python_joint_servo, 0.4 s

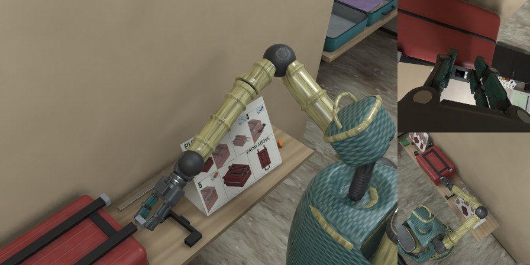R joints 119 6 71 112 -105 -8 -138, 515 407 191, 0 86 -50, -100 0 1, 35. Torso joints 438. Camera -233 929 1412, 51 -52 -68, -70 -71 1
arm.servo_j([2.081, 0.098, 1.235, 1.952, -1.840, -0.143, -2.413])
arm.gripper.move(0.035)
torso.move(0.438)

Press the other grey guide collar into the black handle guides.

arm.servo_j([2.063, 0.098, 1.235, 1.943, -1.851, -0.121, -2.421])
arm.gripper.move(0.000)
